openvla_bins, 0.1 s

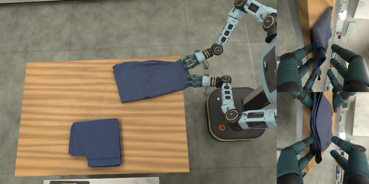R 295 -173 1694, -89 43 19, -30 -22 -93, 36, tips 18 -26 131, 19 26 131, -19 26 131, -19 -26 131. L 315 -70 1661, -95 -7 29, -27 -24 -93, 36, tips 19 26 131, 19 -26 131, -19 -26 131, -19 26 131. Base. Camera 2420, -5 -30 -95

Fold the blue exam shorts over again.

124 128 127 129 133 126 83 128 128 128 128 128 128 128 128 128 128 128 128 126 128 128 129 133 126 82 128 128 128 128 128 128 128 128 128 128 128 128 128 128 128
